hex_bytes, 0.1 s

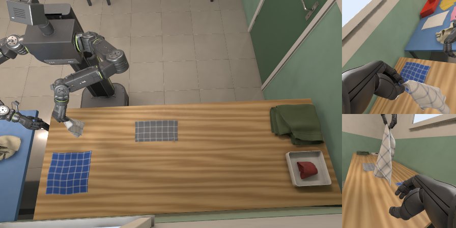R -810 1282 477, 54 80 27, 67 -21 -71, 27, tips 13 19 105, 18 59 106, 3 59 105, -11 60 102, -23 61 92. L -574 1087 431, 0 100 0, 46 0 89, 0, tips 13 -37 102, 18 -47 105, 4 -44 103, -10 -42 103, -23 -43 92. Base. Camera 2217, 0 92 38, 100 0 0

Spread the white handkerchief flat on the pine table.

81C83582D768849878A5C7FE7EE8008008008007FF81480180080C8008008128007FD8027D9800800800FFF800800800800800800800800800800800800800800800800800800
